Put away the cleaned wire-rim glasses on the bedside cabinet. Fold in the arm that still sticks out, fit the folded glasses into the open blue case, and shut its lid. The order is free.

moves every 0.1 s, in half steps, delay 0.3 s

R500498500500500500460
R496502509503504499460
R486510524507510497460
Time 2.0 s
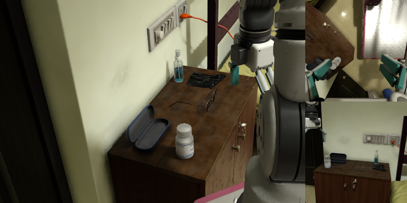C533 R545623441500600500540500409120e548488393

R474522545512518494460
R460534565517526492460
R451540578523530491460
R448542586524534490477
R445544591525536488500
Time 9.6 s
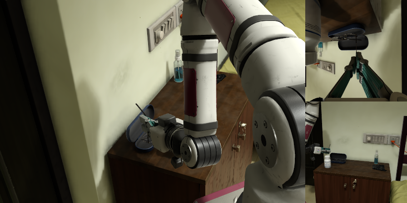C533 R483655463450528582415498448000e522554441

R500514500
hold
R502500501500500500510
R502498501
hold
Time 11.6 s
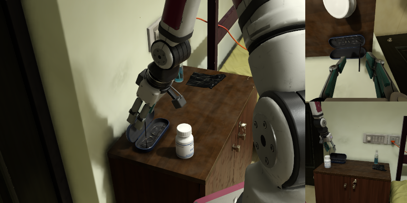C533 R481650469468591527446506416055e526515423

hold
hold
hold
R506502512500498500500
R512508525
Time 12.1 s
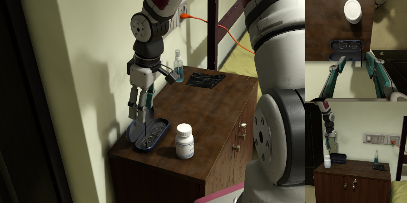C533 R481647470484598508456500410055e532519427

R516512530
R516516533
R519524540
R523534545
R524542543
R519548535
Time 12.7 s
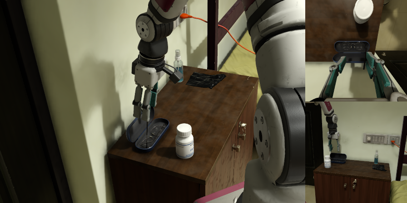C533 R484650477485599507456500410055e535524431

R515548527
R512546521
R508538513
R503528507
R502514504
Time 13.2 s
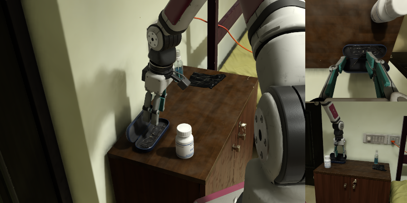C533 R489663487484599507456500410055e538537438

R503498499
R505478496499504502500
R506458495494512501500
R509434494488526504500
R510426490479542505540e531466487
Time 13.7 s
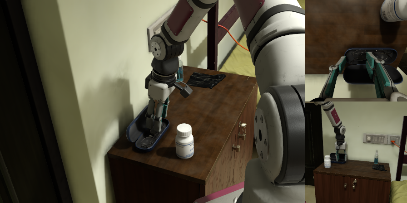C533 R490670489484599507456500410055e537543440

R505450489468560507540
R497480491459576511540
R490500490453584512537
R490512490456584511500
R490514490456584511500
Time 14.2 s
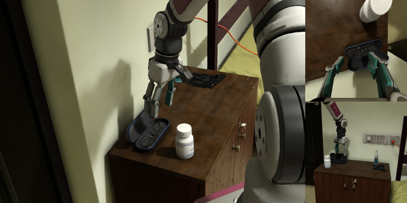C533 R492657488482598500436488424066e543536437

R491512492456582511500
R492510494464570510500
R493508495471556507500e527524506
R496504495484530506500e519516504
hold
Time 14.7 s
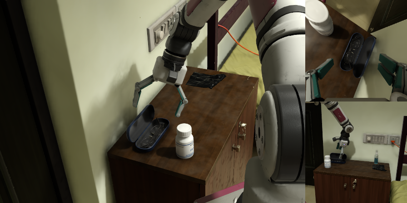C533 R489659485461589479408462511114e547546441

R501496498500500500500
hold
hold
hold
hold
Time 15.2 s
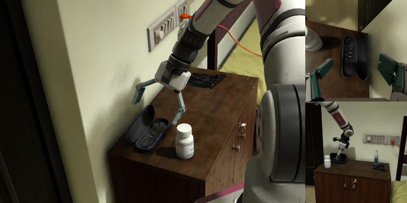C533 R488660484452585478416463540114e550549442

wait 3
R497508501
R492522504
R491532506
R490532508
R489530505
R491522506
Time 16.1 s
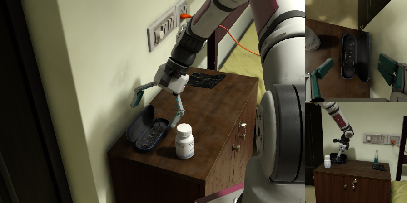C533 R487664485452585478416463540114e549551442

R499508504502500504500
R505496503504500508487
R510490500506500512500
R511490495508500517481
R512490496509500518500
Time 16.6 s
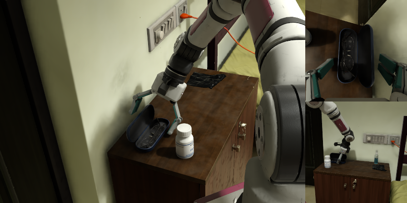C533 R485670487451584479417461539114e547558444

R515490496509500518493
R515492496509500518500
R516496494506500519490
R516498491506500519500
R517502490508500517490
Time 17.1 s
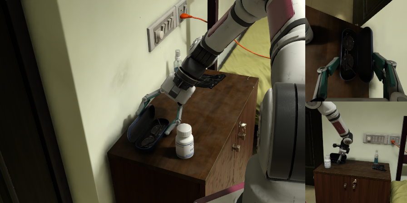C533 R488668486438577485424446535087e560559443

R516502494507500515500
R516506494506500512487
R515504493504500508500
R512504494501500506500
R508502496501500503500
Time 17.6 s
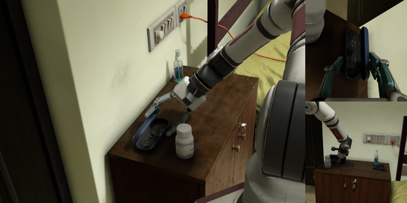C533 R492669485427567490434432531067e575566440

hold
hold
R500498500500500500487
hold
hold
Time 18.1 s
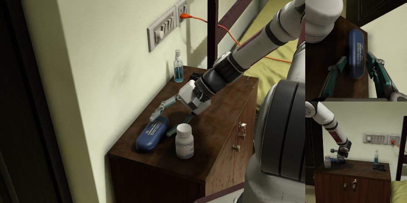C533 R494670484424565491436429530056e580569438

hold
hold
hold
R507478497500500500526e511488495
R511456495499500497540e513464492
R512436494495500489540
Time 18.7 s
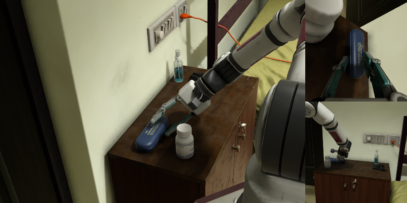C533 R494670484424565491436429530044e580569439

R511422495490500479540
R509408497486500471534
R507404497482500466500
R506420499484500470500
R504444498489500478500
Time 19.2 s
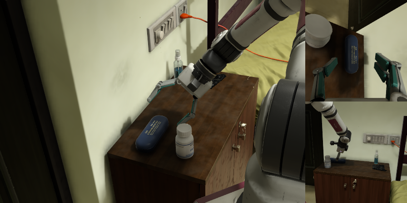C533 R497655482432572488429439534109e578554437

R504470498494500488500
hold
hold
hold
hold
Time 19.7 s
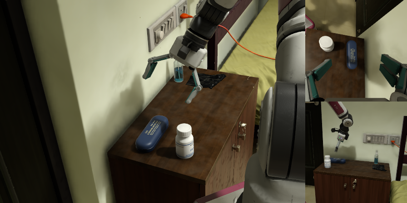C533 R498641482448583480418458539120e561533434

hold
hold
hold
hold
hold
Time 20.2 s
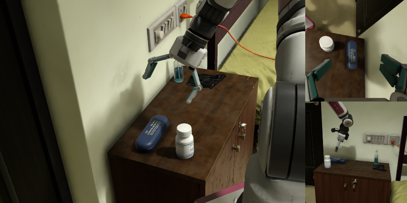C533 R497641482448583480418458539120e561533434

hold
hold
hold
hold
hold
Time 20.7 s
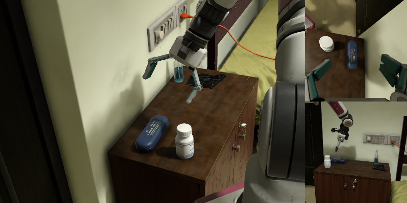C533 R497641482448583480418458539120e561533434

done
